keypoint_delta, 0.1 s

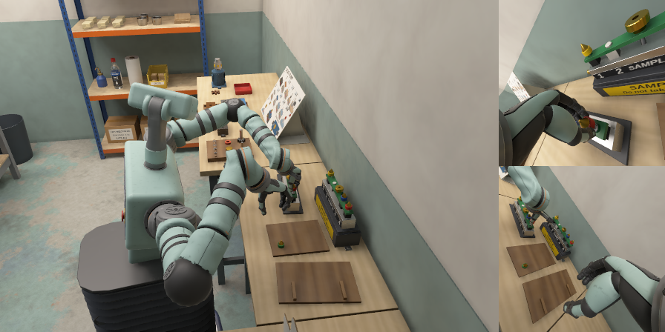R 55 667 802, 0 100 0, 90 0 44, 42, tips 13 12 105, 18 66 105, 3 67 105. L 156 891 1196, 0 100 0, -55 0 -84, 17, tips 13 -25 105, 18 -55 106, 3 -54 105. Base. Camera 1002, -1 55 83, 100 1 0

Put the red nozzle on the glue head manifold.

R500500500495500498503500502t500499500i500500500m500500500 L500503500507499513491499488t501495499i500505499m500501500 B500500500
